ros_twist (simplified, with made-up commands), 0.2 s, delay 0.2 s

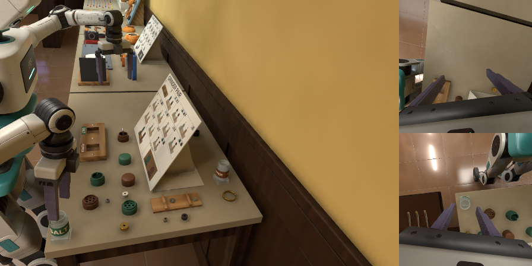R 239 -401 120, -9 3 -100, 26 97 0, 65. L 420 300 183, 0 0 -100, 93 37 0, 128. Base. Camera 361 -1008 693, 31 80 -51, 95 -29 11

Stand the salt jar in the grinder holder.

right_twist: {linear: {x: -0.006, y: -0.002, z: -0.007}, angular: {x: 0.01, y: 0.02, z: 0.03}}
right_gripper: {position: 0.065}
left_twist: {linear: {x: 0.000, y: 0.000, z: 0.000}, angular: {x: 0.00, y: 0.00, z: 0.00}}
left_gripper: {position: 0.128}
cmd_vel: {linear: {x: 0.000, y: 0.000}, angular: {z: 0.00}}
